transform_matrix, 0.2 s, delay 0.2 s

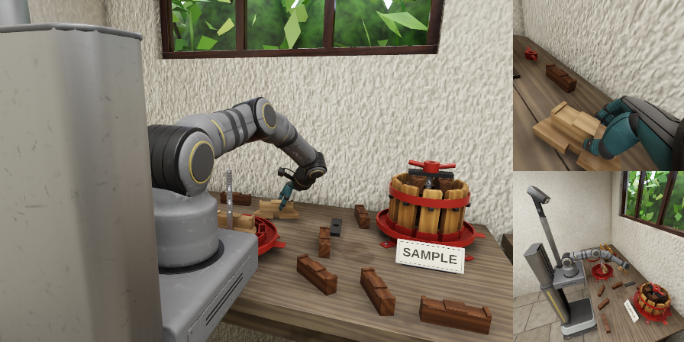R 651 -1 42, -13 41 -90, 95 30 0, 22, tips 12 21 104, 20 55 105, 4 55 105. Base. Camera -389 -309 444, 90 34 -26, 36 -93 0
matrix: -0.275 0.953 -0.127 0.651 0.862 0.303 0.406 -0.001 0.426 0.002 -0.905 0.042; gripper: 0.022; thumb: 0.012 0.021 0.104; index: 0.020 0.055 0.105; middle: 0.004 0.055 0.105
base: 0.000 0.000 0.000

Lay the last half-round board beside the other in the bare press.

matrix: -0.524 0.815 -0.246 0.604 0.711 0.578 0.401 0.036 0.470 0.035 -0.882 0.095; gripper: 0.007; thumb: 0.016 0.051 0.092; index: 0.018 0.041 0.100; middle: 0.004 0.041 0.099
